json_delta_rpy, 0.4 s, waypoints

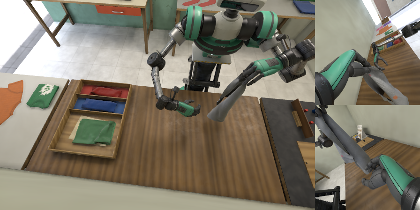R 459 -135 235, -65 58 -49, 67 74 -1, 28, tips 15 25 124, 21 68 125, 4 68 125, -13 69 121, -27 71 109. L 428 27 456, 7 -35 -93, -32 88 -35, 0, tips 13 -43 125, 21 -53 126, 9 -53 128, -12 -47 122, -27 -49 110. Base. Camera 886 -318 962, -48 -5 -88, -11 99 1

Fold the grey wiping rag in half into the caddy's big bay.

{"right": {"position": {"x": 8.2, "y": 23.5, "z": 1.4}, "rotation": {"roll": 0.9, "pitch": 0.3, "yaw": -0.7}, "thumb": {"thumb_x": 0.0, "thumb_y": -0.2, "thumb_z": 0.1}, "index": {"index_x": 0.1, "index_y": 0.4, "index_z": -0.1}, "middle": {"middle_x": 0.0, "middle_y": 0.2, "middle_z": -0.3}, "ring": {"ring_x": 0.0, "ring_y": 0.1, "ring_z": 0.0}, "little": {"little_x": -0.2, "little_y": -0.7, "little_z": 0.0}}, "left": {"position": {"x": -0.3, "y": -0.5, "z": 0.4}, "rotation": {"roll": 0.0, "pitch": 0.0, "yaw": -5.9}, "thumb": {"thumb_x": 6.1, "thumb_y": -36.8, "thumb_z": -18.0}, "index": {"index_x": -2.3, "index_y": 21.6, "index_z": -10.4}, "middle": {"middle_x": -4.1, "middle_y": 15.0, "middle_z": -8.0}, "ring": {"ring_x": 0.0, "ring_y": -0.5, "ring_z": 0.0}}, "base": {"forward": 0.0, "left": -0.1, "turn_left": 0.0}}
